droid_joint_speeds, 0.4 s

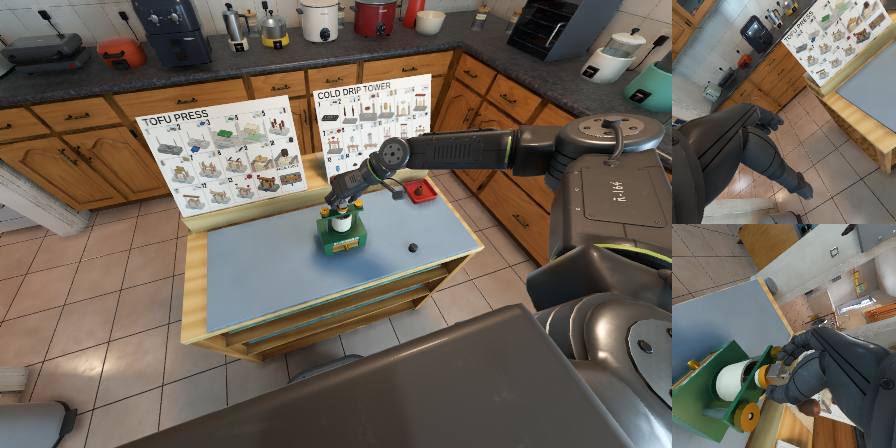R joints 91 56 -112 102 119 -32 -73, 511 -158 988, 31 8 -95, -4 100 7, 36, tips 13 15 104, 20 63 105, 5 64 105, -9 34 54, -18 32 49. L joints 68 124 -59 121 106 -57 1, 325 489 1186, 0 0 -100, -100 0 0, 81, tips 13 10 103, 18 -89 104, 3 -89 105, -11 -90 102, -24 -88 86. Torso joints 804. Base. Head -17 54. Camera 122 -21 1464, 56 -17 -81, -29 -96 0

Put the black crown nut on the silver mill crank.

[0.26, 0.24, 0.10, 0.17, 0.00, -0.33, 0.20, 0.55, 0.000, 0.000, 0.000, 0.000, 0.000, 0.000, 0.000, 0.000, 0.000, 0.000, 0.001, 0.003, 0.000, 0.000, 0.000, 0.00, 0.00, 0.00, 0.00, 0.00, 0.00, 0.00, 0.00, 0.000, 0.000, 0.000, 0.000, 0.000, 0.000, 0.000, 0.000, 0.000, 0.000, 0.000, 0.000, 0.000, 0.000, 0.000, 0.000, 0.000, 0.000, 0.000, 0.00, 0.00]
